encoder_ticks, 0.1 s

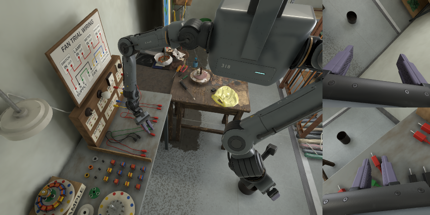R joints 4 76 -78 83 2 35 -155, 209 -423 45, 26 66 -71, 93 -37 0, 25. L joints 120 -5 -140 89 -75 41 123, 457 152 387, -22 48 -85, 67 71 22, 94. Torso joints 608. Camera 771 -65 1040, -59 -28 -76, -39 92 -4
2090,2914,1164,2989,2070,2446,287,25,3409,1989,461,3061,1197,2513,3446,94,608

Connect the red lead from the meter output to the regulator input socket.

2093,2883,1165,2968,2067,2433,286,25,3409,1989,461,3061,1197,2513,3446,94,608
